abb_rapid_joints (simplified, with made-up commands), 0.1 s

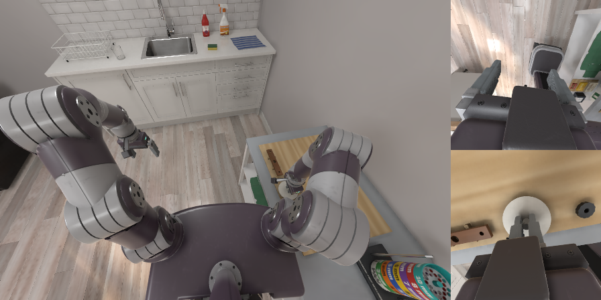R joints 32 -9 84 95 -72 10 124, 252 -352 46, 2 -20 -98, -100 -9 0, 15. L joints 23 12 22 104 0 43 -23, 389 331 232, 0 0 -100, 0 -100 0, 94. Torso joints 756. Base. Camera 12 -4 799, 55 -3 -83, -6 -100 0
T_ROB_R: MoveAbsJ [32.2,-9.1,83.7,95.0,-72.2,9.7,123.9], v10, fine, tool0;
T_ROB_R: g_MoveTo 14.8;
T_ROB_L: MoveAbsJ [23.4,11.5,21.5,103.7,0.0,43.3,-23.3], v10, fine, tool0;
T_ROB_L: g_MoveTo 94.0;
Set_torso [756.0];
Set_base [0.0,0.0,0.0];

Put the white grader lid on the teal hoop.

T_ROB_R: MoveAbsJ [35.8,-9.5,71.5,106.9,-69.7,9.6,118.1], v500, fine, tool0;
T_ROB_R: g_MoveTo 0.0;
T_ROB_L: MoveAbsJ [23.4,10.9,22.8,103.0,0.0,43.4,-23.4], v60, fine, tool0;
